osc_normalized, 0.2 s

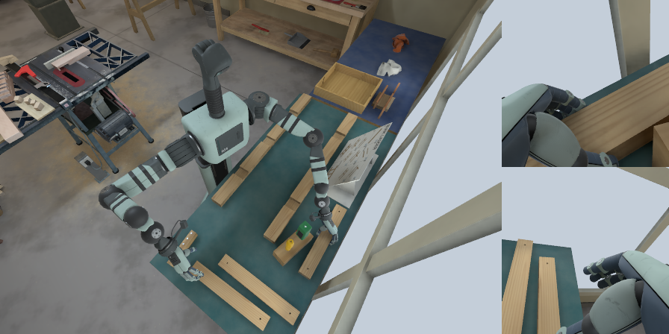R 451 -398 300, 16 43 -89, 94 -34 0, 80, tips 13 -7 104, 18 86 105, 3 86 105, -11 86 102. L 673 118 21, 13 -48 -87, -97 -26 0, 52, tips 12 -6 105, 17 -70 105, 3 -71 105, -10 -71 102. Base. Camera 723 -348 1206, -43 33 -84, 64 77 -2

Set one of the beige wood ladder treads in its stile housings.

[0.000, 0.000, 0.000, 0.000, 0.000, 0.000, -1.00, 0.000, 0.000, 0.000, 0.000, 0.000, 0.000, 0.000, 0.000, 0.000, 0.000, 0.000, 0.000, 0.000, 0.004, 0.080, 0.000, 0.000, 0.000, 0.08, 0.000, 0.000, 0.000, 0.000, 0.000, 0.000, 0.000, 0.000, 0.000, 0.000, 0.000, 0.000, 0.000, 0.000, 0.000]
